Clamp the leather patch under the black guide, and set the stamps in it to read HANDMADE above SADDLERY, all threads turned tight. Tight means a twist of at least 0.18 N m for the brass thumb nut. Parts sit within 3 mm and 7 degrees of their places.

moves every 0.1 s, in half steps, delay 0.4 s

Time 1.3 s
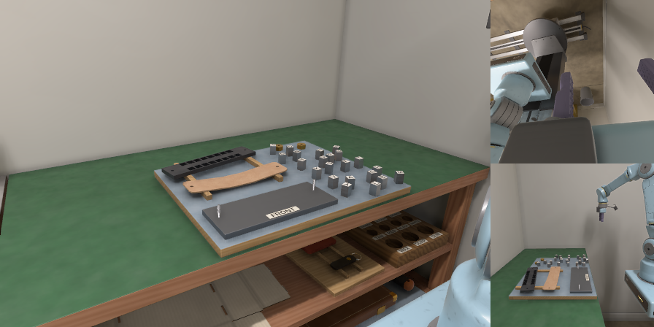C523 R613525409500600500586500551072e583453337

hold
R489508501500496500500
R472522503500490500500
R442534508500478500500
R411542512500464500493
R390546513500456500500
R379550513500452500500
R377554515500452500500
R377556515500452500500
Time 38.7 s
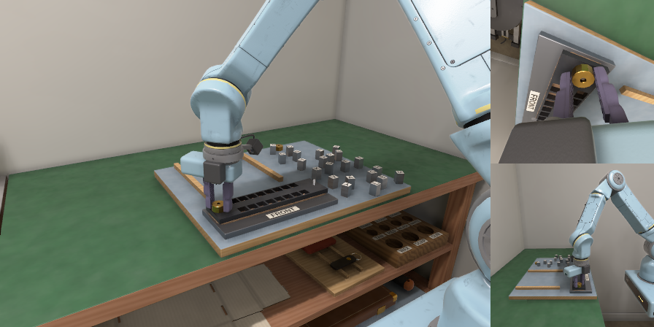C523 R486584385500600500418500558025e539472372

R488500498500612500500
R489500502500610500500
R488500504500608500500
R489500507500610500500
R491500508500608500500
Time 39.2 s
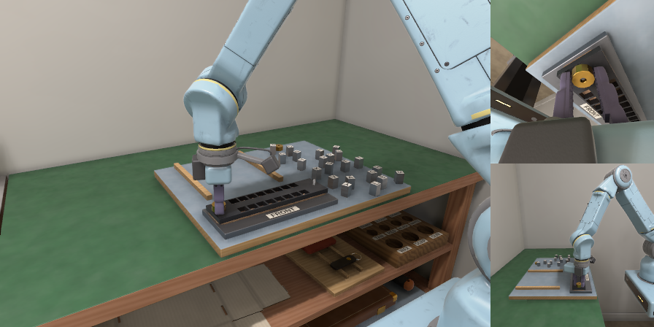C523 R483584384500600500509500600025e531470363

R492500510500610500500
R494500511500612500500
R496500511500610500500
R500500513500608500500
R502500511500608500500
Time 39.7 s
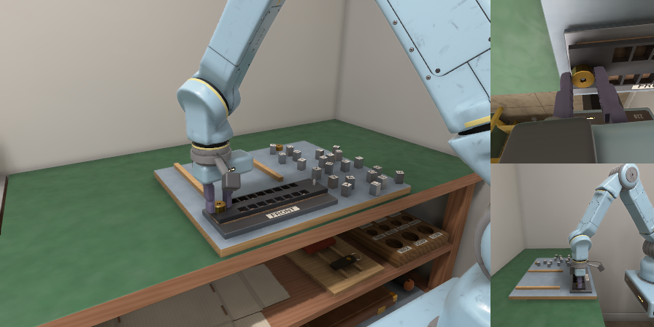C523 R481584385500600500590500543025e523470356

R504500512500610500500
R507500511500608500500
R508500509502608501500
R510500508502608501500
R509500505502598501500e484506480
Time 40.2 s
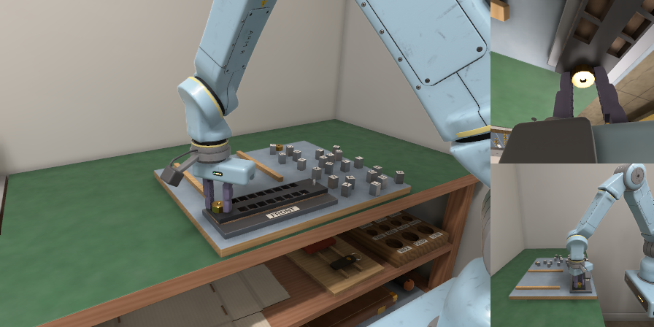C523 R481584388500600500582500443025e516471349

R508500503502580501510e487504483
R506500502502548501508e489504488
R502500501500520500500
hold
hold
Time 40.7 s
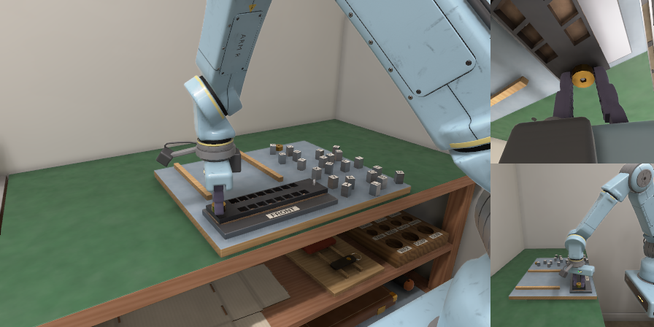C523 R483584390500600500502500400026e511473342

R501502498
hold
hold
R500500500
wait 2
R499500504500486500500
R496500505500466500500
R492500504500438500500
R490498499500412500500
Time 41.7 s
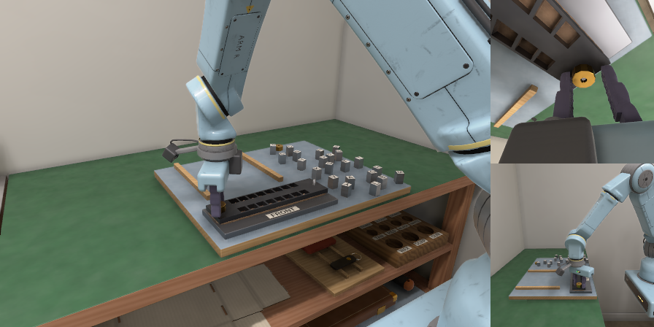C523 R484584390500600500494500400033e510473342

R487498495500398500500
R488500492500396500500
R489500490500394500500
R492500487500392500500
R496500486500390500500
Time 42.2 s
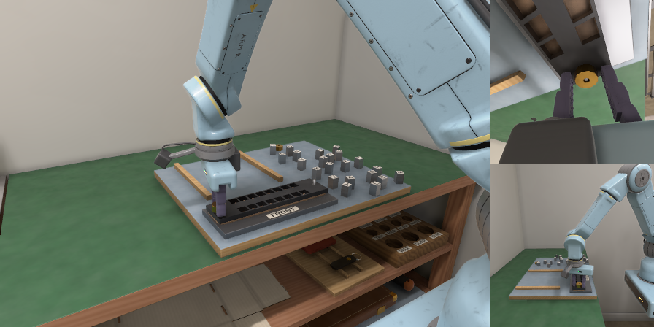C523 R482584390500600500547500412033e514472347

R499500485500392500500
R501500485500392500500
R503500486501392498500
R506500487501392498500
R510500489500392500500
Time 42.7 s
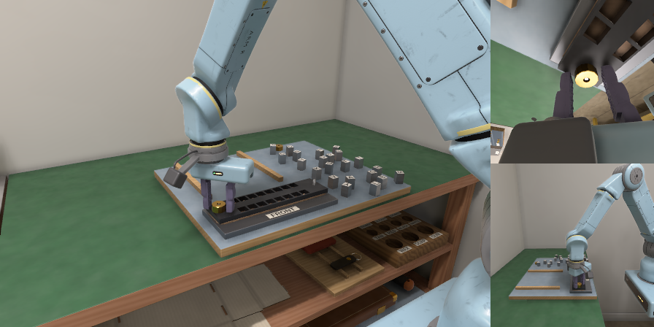C523 R480584387499600500600501494033e520470353

R512500489500392500500
R513500492500392500500
R514500496500390500500
R515500501500392500500
R515500501500392500500
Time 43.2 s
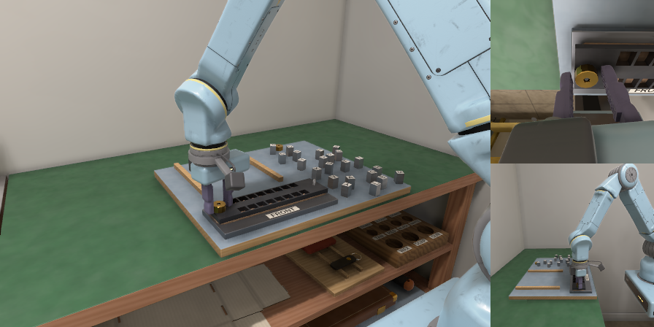C523 R481584384500600500557500582033e527470360

R516500503500392500500
R514500509500392500500
R511500512500392500500
R506500513500394500500
R506502513500392500500
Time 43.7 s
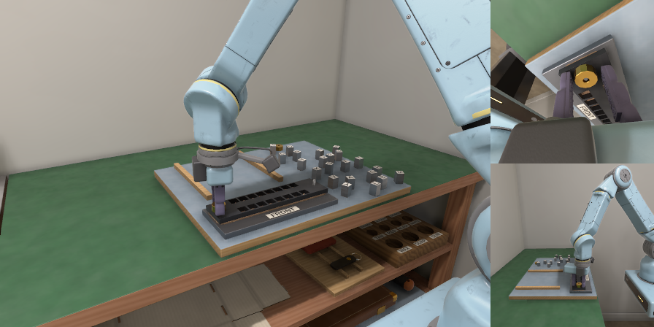C523 R485584383500600500468500595033e534470366

R503502516500390500500
R501500515500392500500
R497500514500396500500
R494500511500402500500
R493500508500428500500
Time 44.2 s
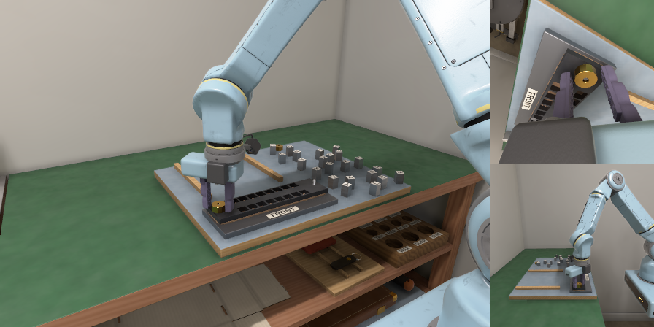C523 R487584386500600500402500522033e542473375

R493500502500454500486
R494500498500476500500
R498500499500490500500
hold
hold
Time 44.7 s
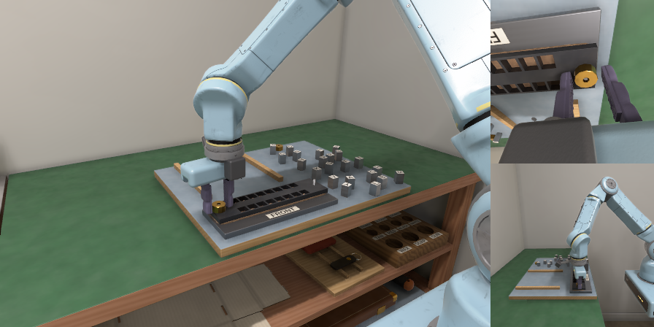C523 R486584389500600500425500434033e547478383

R503500497500534500492
R504500495500568500500
R505500491500588500500
R503500491500600500500
R501500490500606500500
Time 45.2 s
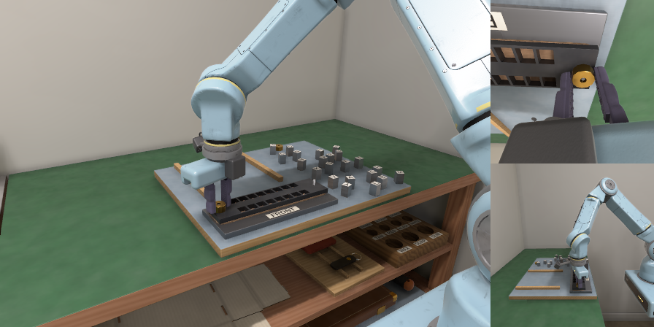C523 R486584389500600500431500428025e547478384

R499500489500608500500
R498500489500608500500
R495500490500612500500
R492500491500610500500
R490500492500610500500
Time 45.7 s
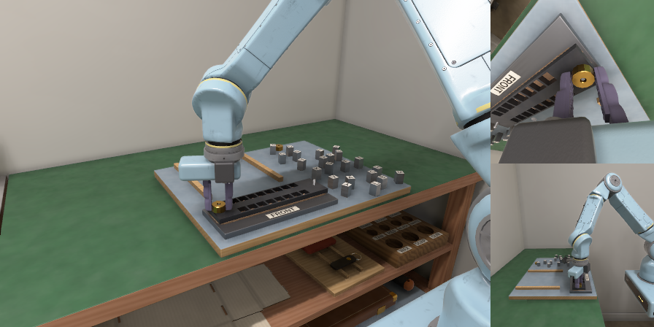C523 R487584387500600500400500503025e542474377

R489500494500610500500
R489500496500608500500
R487500500500612500500
R489500502500612500500
R490500505500610500500e477502480
